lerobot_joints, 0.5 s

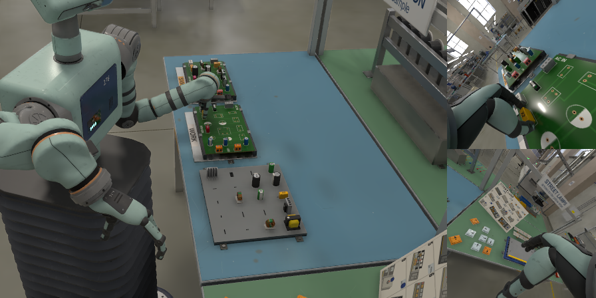R joints 54 131 -42 118 133 -62 32, 365 -435 422, 0 0 -100, 100 0 0, 81, tips 13 -10 103, 18 89 104, 3 90 105. L joints -9 12 34 117 29 -136 126, 185 551 37, -2 2 -100, 45 -89 -2, 13, tips 12 -21 105, 13 -56 105, 5 -37 56. Torso joints 311. Base. Camera 635 -942 1040, -19 78 -60, 96 27 4
{"right_j1.pos": 53.9, "right_j2.pos": 131.0, "right_j3.pos": -41.7, "right_j4.pos": 118.0, "right_j5.pos": 132.6, "right_j6.pos": -62.1, "right_j7.pos": 32.4, "right_grip.pos": 100, "right_thumb_x.pos": 12.6, "right_thumb_y.pos": -10.3, "right_thumb_z.pos": 103.3, "right_index_x.pos": 17.8, "right_index_y.pos": 89.0, "right_index_z.pos": 104.3, "right_middle_x.pos": 3.4, "right_middle_y.pos": 89.6, "right_middle_z.pos": 105.3, "left_j1.pos": -9.3, "left_j2.pos": 11.9, "left_j3.pos": 34.4, "left_j4.pos": 116.8, "left_j5.pos": 29.2, "left_j6.pos": -136.1, "left_j7.pos": 125.6, "left_grip.pos": 16, "left_thumb_x.pos": 12.1, "left_thumb_y.pos": -20.8, "left_thumb_z.pos": 104.6, "left_index_x.pos": 12.7, "left_index_y.pos": -56.0, "left_index_z.pos": 105.4, "left_middle_x.pos": 5.3, "left_middle_y.pos": -36.8, "left_middle_z.pos": 55.7, "t1.pos": 311.1, "forward.pos": 0.0, "left.pos": 0.0, "turn_left.pos": 0.0}

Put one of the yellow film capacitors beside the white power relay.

{"right_j1.pos": 53.9, "right_j2.pos": 131.0, "right_j3.pos": -41.7, "right_j4.pos": 118.0, "right_j5.pos": 132.7, "right_j6.pos": -62.1, "right_j7.pos": 32.4, "right_grip.pos": 100, "right_thumb_x.pos": 12.6, "right_thumb_y.pos": -10.3, "right_thumb_z.pos": 103.3, "right_index_x.pos": 17.8, "right_index_y.pos": 89.0, "right_index_z.pos": 104.3, "right_middle_x.pos": 3.4, "right_middle_y.pos": 89.6, "right_middle_z.pos": 105.3, "left_j1.pos": -9.9, "left_j2.pos": 12.8, "left_j3.pos": 33.6, "left_j4.pos": 116.6, "left_j5.pos": 30.4, "left_j6.pos": -136.5, "left_j7.pos": 127.1, "left_grip.pos": 0, "left_thumb_x.pos": 12.8, "left_thumb_y.pos": -27.4, "left_thumb_z.pos": 103.4, "left_index_x.pos": 13.2, "left_index_y.pos": -49.8, "left_index_z.pos": 104.0, "left_middle_x.pos": 5.2, "left_middle_y.pos": -36.9, "left_middle_z.pos": 55.6, "t1.pos": 310.9, "forward.pos": 0.0, "left.pos": -0.2, "turn_left.pos": 0.0}
